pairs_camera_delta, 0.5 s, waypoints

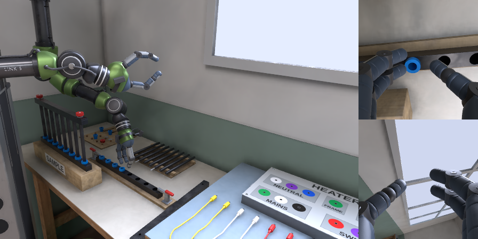R -75 -162 795, 92 -32 24, -20 -89 -41, 30, tips 0 -24 146, 12 23 147, -12 23 147. L -224 180 1098, -4 93 36, 61 31 -73, 29, tips 0 24 145, 12 -23 148, -12 -23 149. Base. Camera 619, 3 -94 -34

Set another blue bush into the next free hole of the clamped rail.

R: position x=-1 y=+0 z=+0 thumb thumb_x=+0 thumb_y=+0 thumb_z=+0 index index_x=+0 index_y=+0 index_z=+0 middle middle_x=+0 middle_y=+0 middle_z=+0 | L: position x=-22 y=-64 z=+182 rotation rx=+5.6 ry=-5.0 rz=+2.4 thumb thumb_x=+0 thumb_y=+0 thumb_z=+0 index index_x=+0 index_y=+0 index_z=-1 middle middle_x=+0 middle_y=+0 middle_z=-2 | base forward=+0 left=+0 turn_left=+0.0
